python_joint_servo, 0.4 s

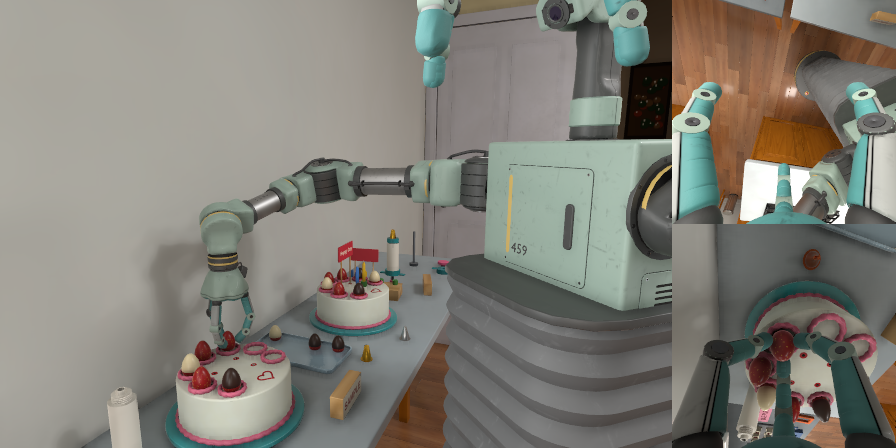R joints 91 51 -106 81 -113 89 61, 545 -379 128, 0 1 -100, -52 85 1, 28, tips 0 -24 146, 18 11 147, -19 10 147. L joints 149 39 -108 89 -104 146 -98, 381 244 582, 0 0 -100, 0 -100 0, 142, tips 0 82 147, 71 -41 147, -71 -41 147. Torso joints 456. Base. Camera 580 512 522, -29 -94 -18, -95 30 -2
right.servo_j([1.587, 0.898, -1.850, 1.415, -1.971, 1.552, 1.070])
right.gripper.move(0.028)
right.move_thumb(0.000, -0.024, 0.146)
right.move_index(0.018, 0.011, 0.147)
right.move_middle(-0.019, 0.010, 0.147)
left.servo_j([2.609, 0.685, -1.889, 1.546, -1.810, 2.553, -1.709])
left.gripper.move(0.142)
left.move_thumb(0.000, 0.082, 0.147)
left.move_index(0.071, -0.041, 0.147)
left.move_middle(-0.071, -0.041, 0.147)
torso.move(0.456)
base.move(0.000, 0.000, 0.000)

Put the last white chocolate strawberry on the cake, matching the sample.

right.servo_j([1.687, 0.993, -1.868, 1.477, -1.976, 1.639, 0.992])
right.gripper.move(0.049)
right.move_thumb(0.000, -0.033, 0.146)
right.move_index(0.029, 0.017, 0.147)
right.move_middle(-0.029, 0.016, 0.146)
left.servo_j([2.609, 0.685, -1.887, 1.547, -1.810, 2.554, -1.707])
